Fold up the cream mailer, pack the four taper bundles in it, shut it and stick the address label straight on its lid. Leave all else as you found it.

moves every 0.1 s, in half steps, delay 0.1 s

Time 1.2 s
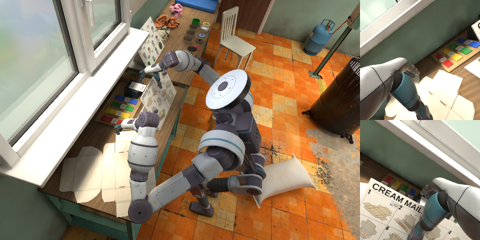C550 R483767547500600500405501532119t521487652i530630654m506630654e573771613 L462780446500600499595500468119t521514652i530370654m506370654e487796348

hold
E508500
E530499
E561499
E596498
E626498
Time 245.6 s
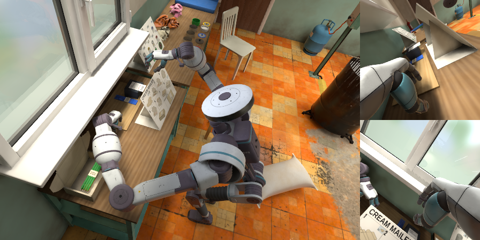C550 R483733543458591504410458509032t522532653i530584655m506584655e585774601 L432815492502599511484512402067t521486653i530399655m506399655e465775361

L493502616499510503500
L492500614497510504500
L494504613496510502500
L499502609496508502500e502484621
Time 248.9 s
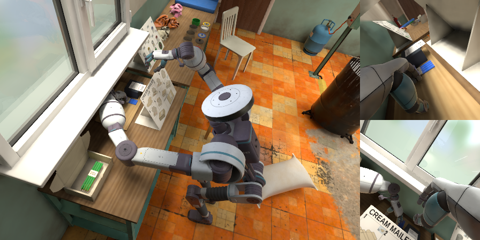C550 R484733543458591504410458509032t522532653i530584655m506584655e585774601 L431822537500600501474501403067t521486653i529398655m506398655e464771410

L500500500
hold
hold
L499500498
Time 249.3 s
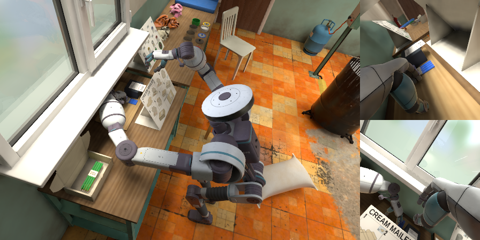C550 R484733543458591504410458509032t522532653i530584655m506584655e585774601 L431822537500600500474500404067t521486653i529398655m506398655e464771410

L498500496
hold
hold
hold
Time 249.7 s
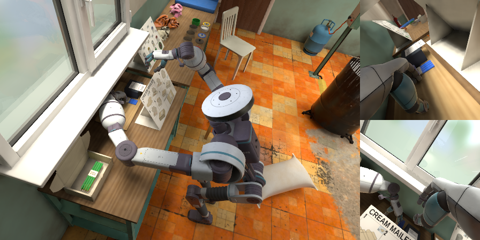C550 R484733543458591504410458509032t522532653i530584655m506584655e585774601 L430822537500600500474500403067t521486653i529398655m506398655e464771410

L502486508
L505474515
L511472532
L513486541
L509494533
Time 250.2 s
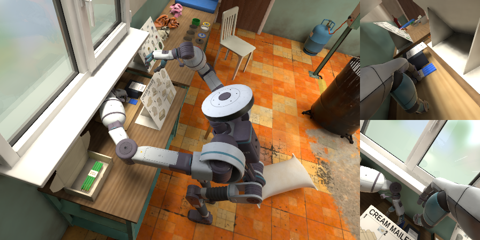C550 R484733543458591504410458509032t522532653i530584655m506584655e585774601 L432818541500600500474500404067t521486653i529398655m506398655e465769416

hold
hold
hold
L502510510
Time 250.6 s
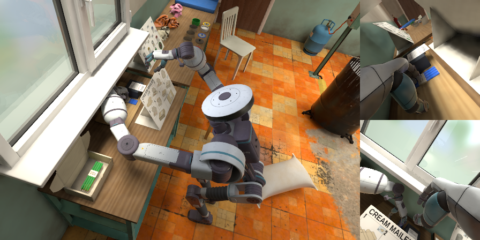C550 R484733543458591504410458509032t522532653i530584655m506584655e585774601 L432818544500600500474500403067t521486653i529398655m506398655e466769417

L505520520
L507524519
L502518510e502500510
L499514503
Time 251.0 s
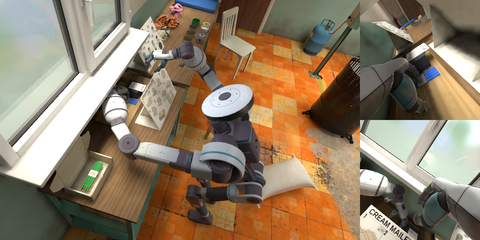C550 R484733544458591504410458509032t522532653i530584655m506584655e586774601 L433821547500600500474500404067t521486653i529398655m506398654e467770420

L500514500
Li501500500
Lm500499501
Lm500498501
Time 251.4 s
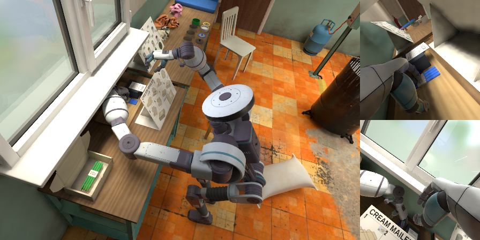C550 R484732543458591504410458509032t522532653i530584655m506584655e586774601 L433821547500600502474502403067t521486653i529399655m506399654e467770420

L499514498
L498514496
L495514485m500497501
L492514473
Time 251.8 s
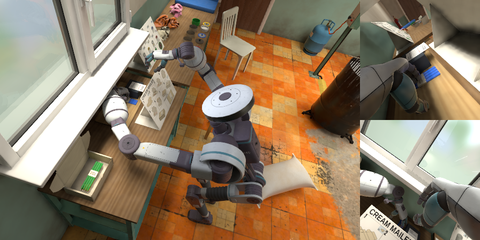C550 R484732543458591504410458509032t522532653i530584655m506584655e586774601 L433821547500600502474502404068t521486653i530398655m506398654e467771419

L487514464
L487514459m500503501
L487514459m500505501
L487512464
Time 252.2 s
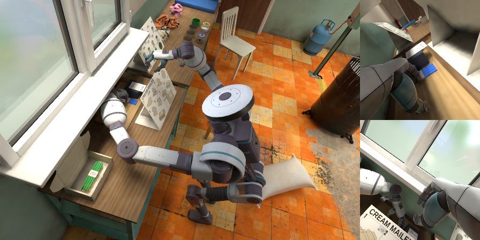C550 R484732543458591504410458509032t522532653i530584655m506584655e586774601 L431822540500600502474502404069t521486653i530398655m506395655e465772412

L492510477m500504500
Lm500501499
L502498499
hold
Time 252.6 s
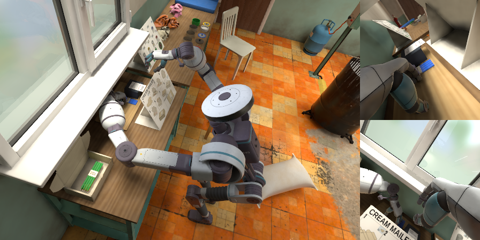C550 R484733543458591504410458509032t522532653i530584655m506584655e585774601 L430823537500600501474501404067t521486653i530398655m506399655e465772410

hold
hold
L492482506
L484468514e500472522
L472470529
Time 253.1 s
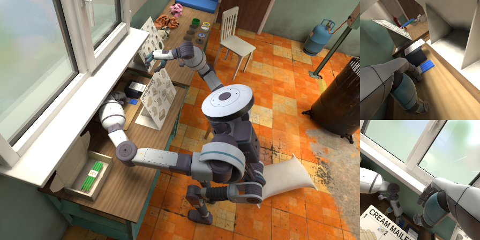C550 R483733543458591504410458509032t522532653i530584655m506584655e585774601 L429821537500600500474500404067t521486653i530398655m506399654e465770412

L462488538
L457498545
L460500546e525472581
L474500543e522464574
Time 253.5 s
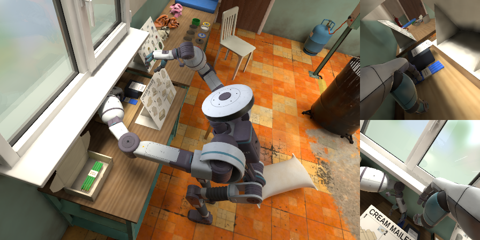C550 R484733543458591504410458509032t522532653i530584655m506584655e585774601 L421818545501600500474501404067t521486653i530398655m506399654e468765427

L489498543e523464562
L502500541e521474554
L509502542e523482549
L513504541
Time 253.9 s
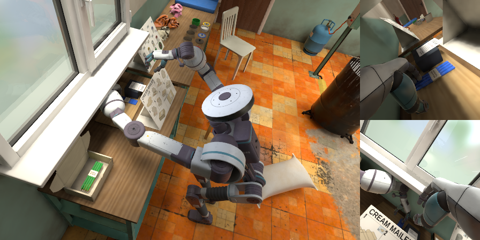C550 R484733543458591504410458509032t522532653i530584655m506584655e585774601 L419818553500600500474500404067t521486653i530398655m506399654e473760439

L513504538
L508502523
L504500509
hold
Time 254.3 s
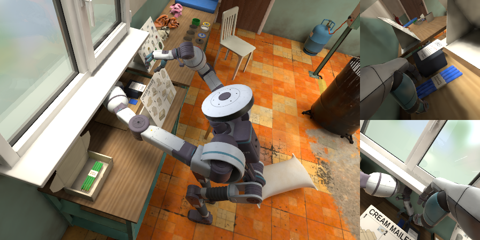C550 R484733544458591504410458509032t522532653i530584655m506584655e585774601 L421818559500600500474500403067t521486653i530398655m506399654e476759446

hold
L499514503
L501528506
L503534505
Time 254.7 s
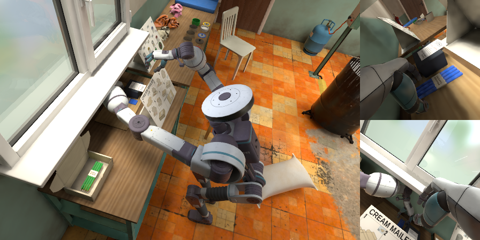C550 R484733543458591504410458509032t522532653i530584655m506584655e585774601 L421820559500600500474500404067t521486653i530398655m506399654e477760447

L502528504
hold
L500506500
hold
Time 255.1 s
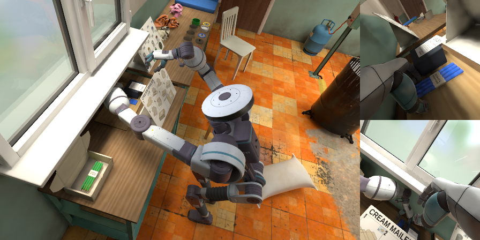C550 R484732543458591504410458509032t522532653i530584655m506584655e585774601 L421823560500600500474500403067t521486653i530398655m506399654e478762448

hold
Lt500496500i500504500m500503500
Lt500495500i500505500m500505500
Li500505500m500505500
Lt500495500i500505500m500505500
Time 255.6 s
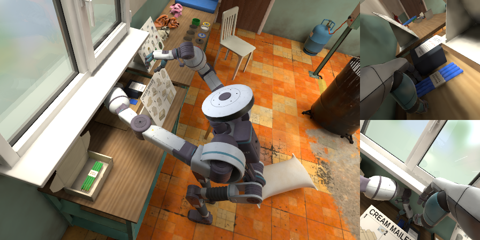C550 R484733543458591504410458509032t522532653i530584655m506584655e585774601 L421823560500600499474499403063t521485653i530402655m506402654e478762448

Lt500495500i500505500m500505500
Li500505500m500505500
Lt500495500i500505500m500505500
Lt500494500i500505500m500505500
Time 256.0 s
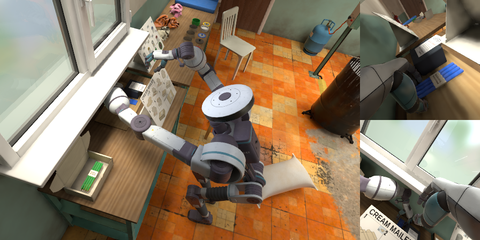C550 R484733543458591504410458509032t522532653i530584655m506584655e585774601 L421823560500600499474499403056t521484653i530408655m506408654e478762448

Li500505500m500505500
Lt500494500i500505500m500505500
Lt500493500i500505500m500505500
Li500506500m500505500
